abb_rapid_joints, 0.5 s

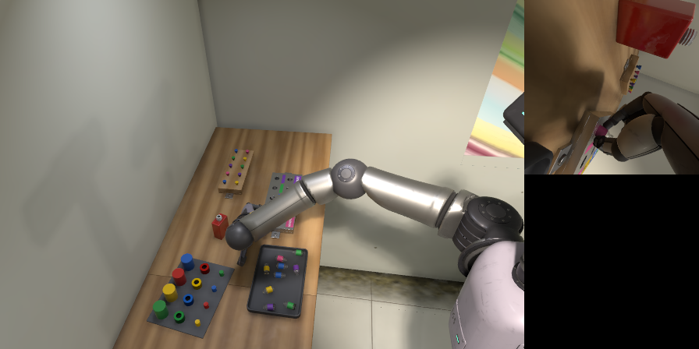R joints 93 29 53 61 -121 -98 61, 545 -357 30, -58 -58 -57, 71 -71 0, 5, tips 13 27 104, 13 52 105, 6 38 54, -9 36 48. Torso joints 757. Base. Camera 360 412 889, 18 -73 -66, -98 -18 -6
MoveAbsJ [93.0,29.5,52.8,61.0,-121.1,-97.7,61.3], vmax, fine, tool0;
g_MoveTo 5.3;
Set_thumb [13.0,27.0,104.2];
Set_index [13.2,51.7,105.2];
Set_middle [5.6,38.0,53.5];
Set_ring [-8.7,35.6,48.0];
Set_torso [757.2];
Set_base [0.0,0.0,0.0];

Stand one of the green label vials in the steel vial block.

MoveAbsJ [97.1,32.6,52.5,67.2,-121.6,-97.8,61.4], vmax, fine, tool0;
g_MoveTo 12.8;
Set_thumb [12.9,20.9,104.1];
Set_index [13.4,56.6,105.0];
Set_middle [5.6,37.0,59.6];
Set_ring [-8.7,33.6,53.0];
